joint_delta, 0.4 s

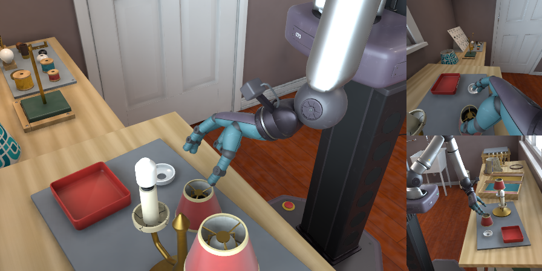R joints -45 52 -7 117 107 -48 38, 459 91 137, 63 -6 -78, -10 -99 -1, 82, tips 15 -2 124, 24 95 126, 6 96 125, -10 40 66, -22 39 60. Torso joints 779. Base. Camera 732 566 608, -40 -69 -60, -87 50 0

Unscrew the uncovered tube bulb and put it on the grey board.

R627480587304837293319500t500500500i500500500m500501500r500500500l500500499 B500500500
